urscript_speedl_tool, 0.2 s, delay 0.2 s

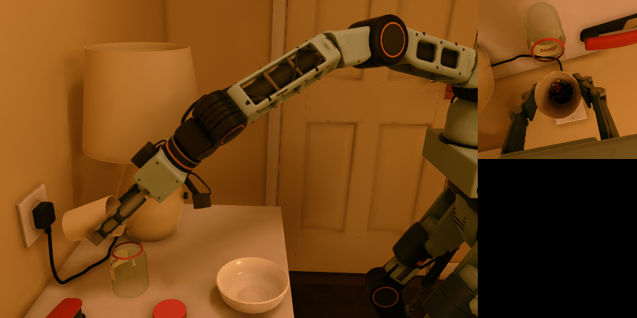R -229 359 621, -72 70 4, -5 0 -100, 66. Camera 1296, 0 35 93, 100 -1 0

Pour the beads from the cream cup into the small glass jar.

speedl(in_tool([0.004, 0.004, 0.006, -0.01, -0.17, 0.00]), a=5)
rq_move(152)
